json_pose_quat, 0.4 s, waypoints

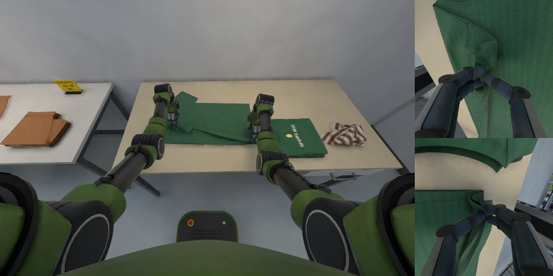R 594 -281 850, -58 0 -81, -80 -21 57, 0, tips 0 -6 140, 12 8 144, -12 11 145. L 696 211 863, -39 0 -92, 89 -27 -37, 0, tips 0 6 142, 12 -6 144, -12 -5 143. Base. Head 0 57. Camera 106 0 1606, 54 0 -84, 0 -100 0
{"right": {"position": [0.594, -0.281, 0.850], "rotation": [0.193, 0.741, -0.598, -0.237], "gripper": 0.000, "thumb": [0.000, -0.006, 0.140], "index": [0.012, 0.008, 0.144], "middle": [-0.012, 0.011, 0.145]}, "left": {"position": [0.696, 0.211, 0.863], "rotation": [0.119, -0.780, -0.593, 0.157], "gripper": 0.000, "thumb": [0.000, 0.006, 0.142], "index": [0.012, -0.006, 0.144], "middle": [-0.012, -0.005, 0.143]}, "base": [0.000, 0.000, 0.000], "head": [0.001, 1.002]}

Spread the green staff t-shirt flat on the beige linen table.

{"right": {"position": [0.593, -0.281, 0.836], "rotation": [0.191, 0.742, -0.599, -0.234], "thumb": [0.000, 0.012, 0.130], "index": [0.012, -0.009, 0.135], "middle": [-0.012, -0.009, 0.136]}, "left": {"position": [0.702, 0.211, 0.839], "rotation": [0.117, -0.781, -0.594, 0.154], "thumb": [0.000, -0.014, 0.129], "index": [0.012, 0.010, 0.135], "middle": [-0.012, 0.011, 0.135]}, "head": [-0.001, 1.003]}
